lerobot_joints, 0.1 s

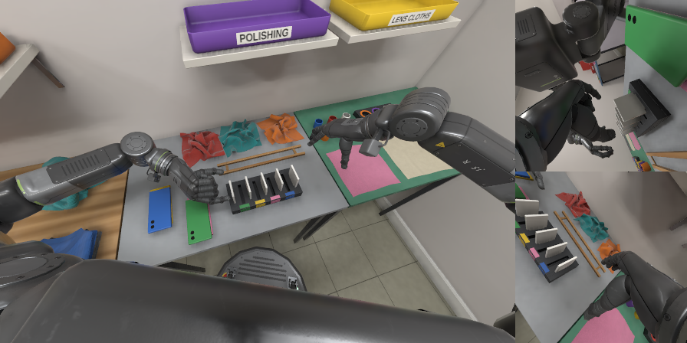R joints 69 55 -62 120 -106 67 -168, 435 -146 154, 0 0 -100, 65 76 0, 96, tips 15 -12 123, 21 106 124, 4 106 125, -13 107 122, -28 104 102. L joints 34 73 -49 120 139 -61 -163, 307 146 122, 38 -82 -43, 91 42 1, 49, tips 15 -3 124, 15 -90 125, 6 -43 74, -10 -40 66, -21 -39 59. Torso joints 261. Base. Head 8 54. Camera 96 11 556, 53 8 -85, 14 -99 -1
{"right_j1.pos": 69.0, "right_j2.pos": 55.2, "right_j3.pos": -61.6, "right_j4.pos": 120.3, "right_j5.pos": -105.9, "right_j6.pos": 67.2, "right_j7.pos": -168.3, "right_grip.pos": 100, "right_thumb_x.pos": 14.9, "right_thumb_y.pos": -12.0, "right_thumb_z.pos": 123.1, "right_index_x.pos": 21.1, "right_index_y.pos": 105.6, "right_index_z.pos": 124.2, "right_middle_x.pos": 3.9, "right_middle_y.pos": 106.3, "right_middle_z.pos": 125.3, "right_ring_x.pos": -12.5, "right_ring_y.pos": 106.7, "right_ring_z.pos": 121.6, "right_little_x.pos": -28.2, "right_little_y.pos": 104.4, "right_little_z.pos": 102.2, "left_j1.pos": 33.9, "left_j2.pos": 72.8, "left_j3.pos": -49.4, "left_j4.pos": 119.8, "left_j5.pos": 139.1, "left_j6.pos": -61.3, "left_j7.pos": -162.5, "left_grip.pos": 51, "left_thumb_x.pos": 15.2, "left_thumb_y.pos": -3.1, "left_thumb_z.pos": 124.5, "left_index_x.pos": 14.8, "left_index_y.pos": -89.9, "left_index_z.pos": 125.5, "left_middle_x.pos": 6.2, "left_middle_y.pos": -43.3, "left_middle_z.pos": 74.2, "left_ring_x.pos": -9.7, "left_ring_y.pos": -40.3, "left_ring_z.pos": 65.6, "left_little_x.pos": -21.1, "left_little_y.pos": -39.0, "left_little_z.pos": 59.3, "t1.pos": 260.7, "forward.pos": 0.0, "left.pos": 0.0, "turn_left.pos": 0.0, "pan.pos": 8.0, "tilt.pos": 54.0}

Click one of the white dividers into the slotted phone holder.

{"right_j1.pos": 69.0, "right_j2.pos": 55.2, "right_j3.pos": -61.6, "right_j4.pos": 120.4, "right_j5.pos": -105.9, "right_j6.pos": 67.2, "right_j7.pos": -168.3, "right_grip.pos": 100, "right_thumb_x.pos": 14.9, "right_thumb_y.pos": -12.0, "right_thumb_z.pos": 123.1, "right_index_x.pos": 21.1, "right_index_y.pos": 105.6, "right_index_z.pos": 124.3, "right_middle_x.pos": 3.9, "right_middle_y.pos": 106.3, "right_middle_z.pos": 125.3, "right_ring_x.pos": -12.6, "right_ring_y.pos": 106.7, "right_ring_z.pos": 121.6, "right_little_x.pos": -28.2, "right_little_y.pos": 104.3, "right_little_z.pos": 102.2, "left_j1.pos": 34.3, "left_j2.pos": 74.3, "left_j3.pos": -48.1, "left_j4.pos": 121.0, "left_j5.pos": 140.7, "left_j6.pos": -61.8, "left_j7.pos": -161.7, "left_grip.pos": 51, "left_thumb_x.pos": 15.2, "left_thumb_y.pos": -3.1, "left_thumb_z.pos": 124.5, "left_index_x.pos": 14.8, "left_index_y.pos": -89.9, "left_index_z.pos": 125.5, "left_middle_x.pos": 6.2, "left_middle_y.pos": -43.1, "left_middle_z.pos": 74.1, "left_ring_x.pos": -9.8, "left_ring_y.pos": -40.5, "left_ring_z.pos": 65.7, "left_little_x.pos": -20.9, "left_little_y.pos": -39.6, "left_little_z.pos": 58.5, "t1.pos": 260.6, "forward.pos": 0.0, "left.pos": 0.1, "turn_left.pos": 0.0, "pan.pos": 8.0, "tilt.pos": 54.0}
